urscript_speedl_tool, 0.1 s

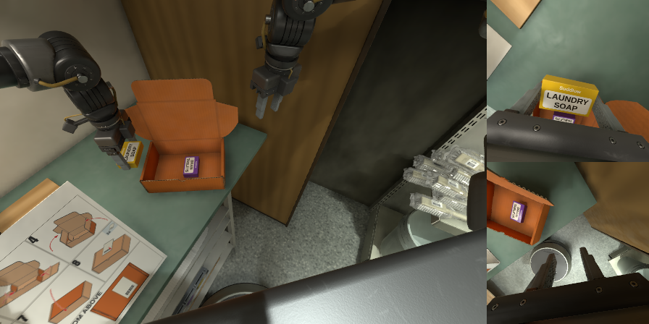R 63 360 447, -11 99 5, 78 6 63, 43. L -337 486 400, 0 100 0, -6 0 100, 84. Base. Camera 1388, 0 80 60, 100 0 0

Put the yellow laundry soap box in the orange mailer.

speedl(in_tool([0.000, 0.000, 0.000, 0.00, 0.00, 0.00]), a=5) # right
rq_move(154) # right
speedl(in_tool([-0.261, 0.013, 0.002, 0.00, 0.00, 0.00]), a=5) # left
rq_move(83) # left
set_base([0.000, 0.000, 0.00])
